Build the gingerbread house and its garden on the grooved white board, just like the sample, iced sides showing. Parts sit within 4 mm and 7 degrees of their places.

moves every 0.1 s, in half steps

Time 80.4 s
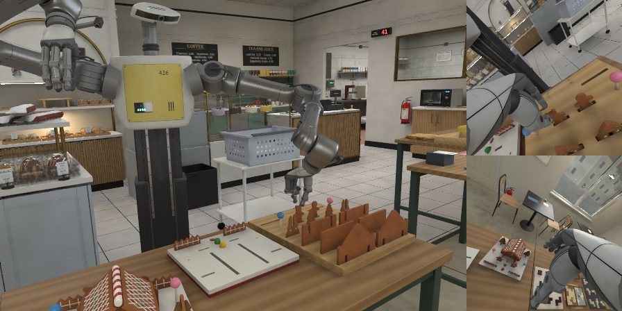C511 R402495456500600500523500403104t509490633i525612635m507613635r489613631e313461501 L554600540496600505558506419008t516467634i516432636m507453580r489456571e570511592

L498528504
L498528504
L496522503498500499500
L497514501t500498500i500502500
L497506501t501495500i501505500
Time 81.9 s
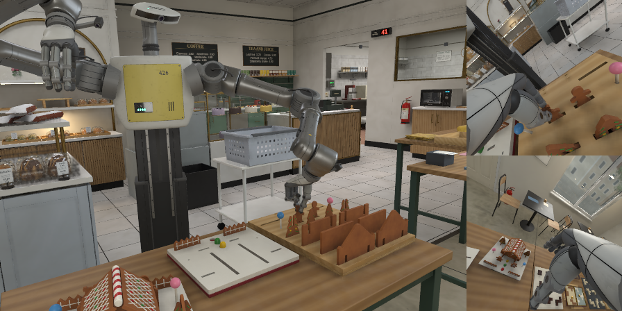C511 R402495456500600500523500403104t509490633i525612635m507613635r489613631e313461501 L554606540497600504558505419000t517459634i517442636m507453576r489456568e569516591

Lt501492498m500500497r500500497
Lt501492498m500500497r500500497
Lt501491498m500500497r500499497
L499496502
L499488502t501491497m500500497r500499498
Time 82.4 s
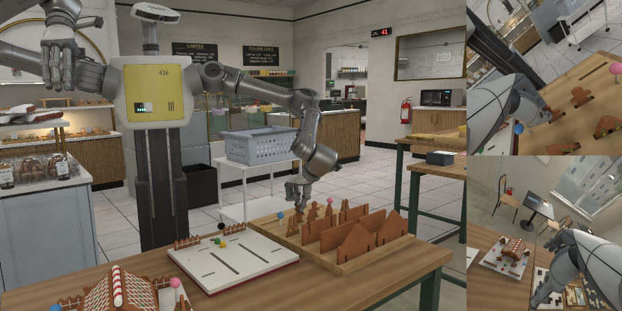C511 R402495456500600500523500403104t509490633i525612635m507613635r489613631e313461501 L554606541497600504558505419000t517460635i518443636m507453572r489455563e569516591

L499474502
L497452501
L490434498
L470416488
L446406475499500502500
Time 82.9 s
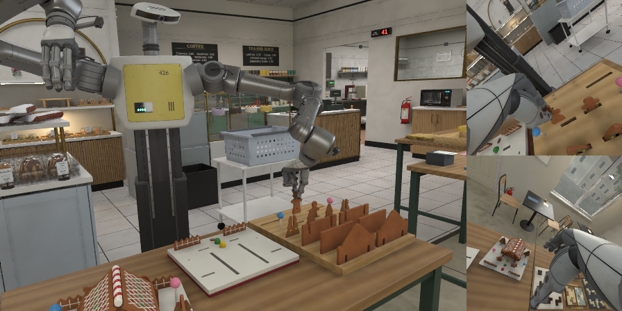C511 R402495456500600500523500403104t509490633i525612635m507613635r489613631e313461501 L550590539497600503558504419000t517460635i518443636m507453570r489455562e571508593

L422414459497500505500e498476466
L405432449497500507500e491494449
L394452444497500507500e483512437
L388466441497500507500
L385478439497502507500
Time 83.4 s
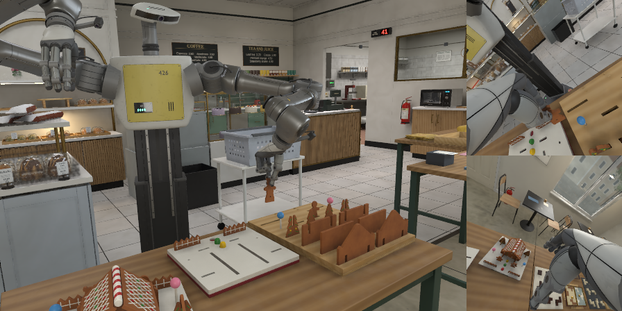C511 R402495456500600500523500403104t509490633i525612635m507613635r489613631e313461501 L524575524492600500558505418000t517460635i518443636m507453570r489455562e569507581

L385486439497502507500
L387496440497500507500
L387504438496500509500
L387514438494500508500e442538420
L388526441495500506500
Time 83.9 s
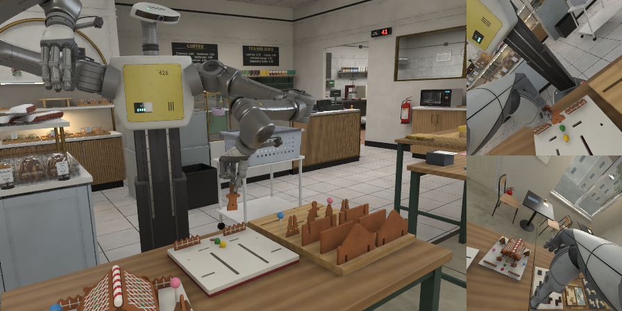C511 R402495456500600500523500403104t509490633i525612635m507613635r489613631e313460501 L494577506486599497557506418000t517460635i518443636m507453570r489455562e557517560

L396544445495500506500
L407560450495500506500
L432572466
L458574480496500503500
L482562492
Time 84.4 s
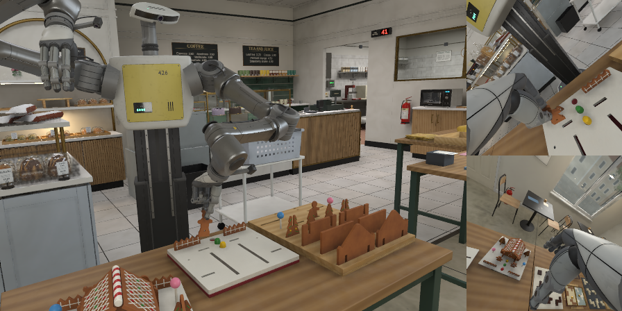C511 R402495456500600500523500403104t509490633i525612635m507613635r489613631e313460501 L474593496483598496556507417000t517460635i518443636m507453570r489455562e540529547

L496544500
L501526503
L503514504
L501506503
hold
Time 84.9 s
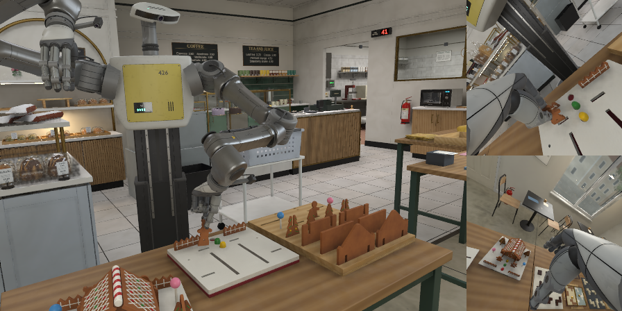C511 R402495456500600500523500403104t509490633i525612635m507613635r489613631e312460501 L474599496483598495556506417000t517460635i518443636m507453570r489455562e538533548

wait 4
L503498504
hold
hold
hold
Lt500491497i501507497m500499500r500499499
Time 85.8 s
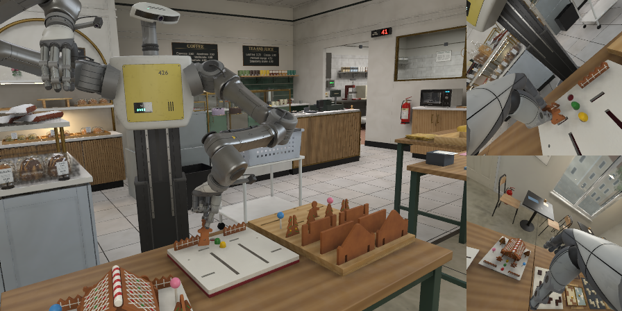C511 R402495456500600500523500403104t509490633i525612635m507613635r489613631e313460501 L475599496483598495556506417000t517460635i518443636m507453570r489455562e538533548

Lt500491497
Lt500491497
Lt500492497i501509497
Lt500492498
Lt500492498
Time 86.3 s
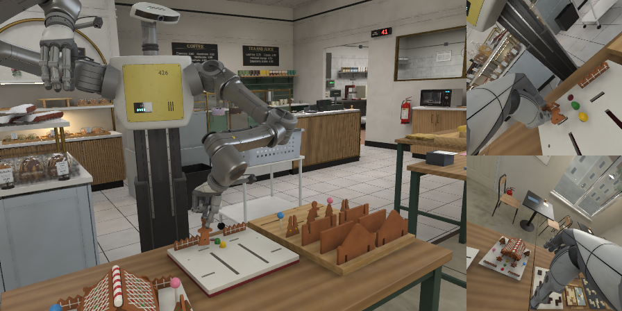C511 R402495456500600500523500403104t509490633i525612635m507613635r489613631e313460501 L475599496483598495556506417000t517459634i518442636m507452570r489454562e538533548

L501500503t500492498
L501504503499498502500t500492497
L499508502t500492497
L499510502t500492497
L499508502t500492498
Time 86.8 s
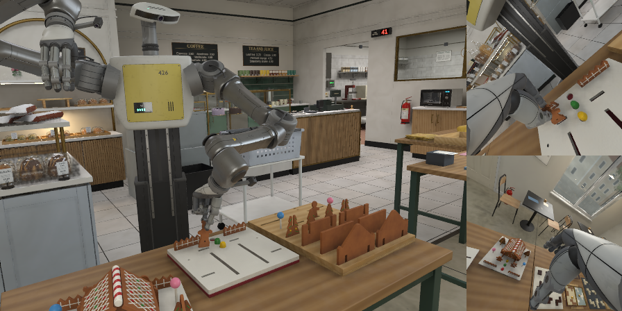C511 R402495456500600500523500403104t509490633i525612635m507613635r489613631e313460501 L475601496482598495557506418000t517460634i518442636m507452570r489454562e538534548

L501508503t500492498
L501506503t500492498
L501504503t500492497
L503504504t500492497
L499506502502500496500t500492497
